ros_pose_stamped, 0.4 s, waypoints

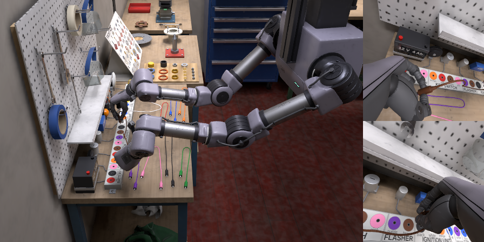R 701 -260 109, 6 2 -100, 86 -51 4, 2, tips 16 39 124, 21 56 126, 5 57 125, -12 43 56, -28 40 51. L 674 2 118, -30 -78 -56, -86 -4 51, 1, tips 16 -34 108, 22 -55 109, 5 -46 62, -12 -43 55, -28 -40 50. Base. Camera 698 1110 1000, -16 -81 -56, -98 19 0
right_pose: {position: {x: 0.7008, y: -0.2600, z: 0.1088}, orientation: {x: 0.869, y: 0.494, z: 0.028, w: 0.006}}
right_gripper: {position: 0.0025}
right_thumb: {thumb_x: 0.0158, thumb_y: 0.0387, thumb_z: 0.1238}
right_index: {index_x: 0.0212, index_y: 0.0557, index_z: 0.1258}
right_middle: {middle_x: 0.0050, middle_y: 0.0566, middle_z: 0.1250}
right_ring: {ring_x: -0.0118, ring_y: 0.0427, ring_z: 0.0556}
right_little: {little_x: -0.0278, little_y: 0.0402, little_z: 0.0508}
left_pose: {position: {x: 0.6737, y: 0.0021, z: 0.1180}, orientation: {x: 0.709, y: -0.525, z: 0.126, w: 0.453}}
left_gripper: {position: 0.0013}
left_thumb: {thumb_x: 0.0160, thumb_y: -0.0342, thumb_z: 0.1079}
left_index: {index_x: 0.0216, index_y: -0.0555, index_z: 0.1092}
left_middle: {middle_x: 0.0050, middle_y: -0.0455, middle_z: 0.0624}
left_ring: {ring_x: -0.0118, ring_y: -0.0429, ring_z: 0.0554}
left_little: {little_x: -0.0278, little_y: -0.0402, little_z: 0.0504}
base: {forward: 0.0000, left: 0.0000, turn_left: 0.000}

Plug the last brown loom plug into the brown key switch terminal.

right_pose: {position: {x: 0.7030, y: -0.2652, z: 0.0738}, orientation: {x: 0.873, y: 0.486, z: 0.022, w: 0.016}}
right_gripper: {position: 0.0000}
right_thumb: {thumb_x: 0.0158, thumb_y: 0.0507, thumb_z: 0.1198}
right_index: {index_x: 0.0202, index_y: 0.0462, index_z: 0.1223}
right_middle: {middle_x: 0.0050, middle_y: 0.0496, middle_z: 0.1220}
right_ring: {ring_x: -0.0116, ring_y: 0.0421, ring_z: 0.0562}
right_little: {little_x: -0.0275, little_y: 0.0403, little_z: 0.0507}
left_pose: {position: {x: 0.6739, y: 0.0031, z: 0.1181}, orientation: {x: 0.710, y: -0.525, z: 0.127, w: 0.453}}
left_gripper: {position: 0.0005}
left_thumb: {thumb_x: 0.0178, thumb_y: -0.0405, thumb_z: 0.1057}
left_index: {index_x: 0.0216, index_y: -0.0496, index_z: 0.1057}
left_middle: {middle_x: 0.0050, middle_y: -0.0456, middle_z: 0.0623}
left_ring: {ring_x: -0.0117, ring_y: -0.0429, ring_z: 0.0553}
left_little: {little_x: -0.0276, little_y: -0.0403, little_z: 0.0504}
base: {forward: 0.0000, left: -0.0001, turn_left: 0.000}
